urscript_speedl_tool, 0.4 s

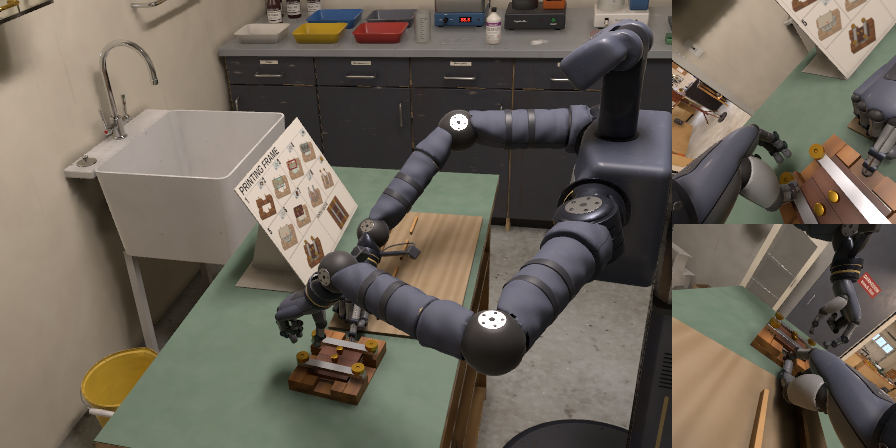R -36 970 1232, -13 94 -32, -37 -35 -86, 0, tips 33 78 94, 28 110 121, 5 40 64, -10 37 59, -22 38 54. L -132 886 1114, 0 100 0, 84 0 -54, 34, tips 16 -22 124, 24 -71 125, 6 -71 125, -10 -39 63, -22 -40 57. Base. Camera 966, -4 50 87, 100 8 0

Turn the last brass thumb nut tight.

speedl(in_tool([0.000, 0.000, 0.000, 0.00, 0.00, 0.00]), a=5) # right
rq_move(255) # right
set_thumb([0.000, 0.000, 0.000]) # right
set_index([0.000, 0.000, 0.000]) # right
set_middle([0.000, 0.000, 0.000]) # right
set_ring([0.000, 0.000, 0.000]) # right
set_little([0.000, 0.000, 0.000]) # right
speedl(in_tool([0.055, -0.008, 0.000, -0.01, 0.00, -1.66]), a=5) # left
rq_move(166) # left
set_thumb([-0.003, 0.000, 0.000]) # left
set_index([0.000, 0.000, 0.000]) # left
set_middle([0.000, 0.000, 0.000]) # left
set_ring([0.000, -0.002, 0.002]) # left
set_little([0.000, 0.000, 0.000]) # left
set_base([0.000, 0.000, 0.000])
